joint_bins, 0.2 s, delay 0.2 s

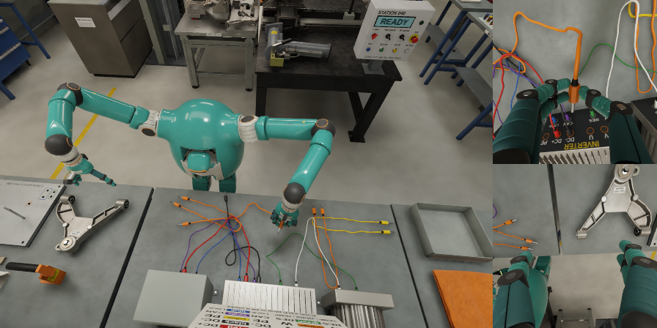R joints 4 127 21 107 -52 90 -63, 346 -380 1145, -1 -1 -100, 0 -100 1, 126, tips 0 -75 146, 12 74 147, -12 74 147. L joints 116 100 -106 109 -71 78 100, 406 399 1025, 4 -6 -100, 31 95 -4, 11, tips 0 13 145, 12 -14 146, -12 -15 146. Torso joints 473. Base. Camera 815 285 1972, -59 -5 -80, -8 100 0

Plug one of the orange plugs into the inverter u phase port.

129 127 128 128 128 129 128 255 128 128 128 128 128 128 128 128 128 113 97 125 91 132 111 130 0 128 128 128 128 128 128 128 128 128 128 128 128 128
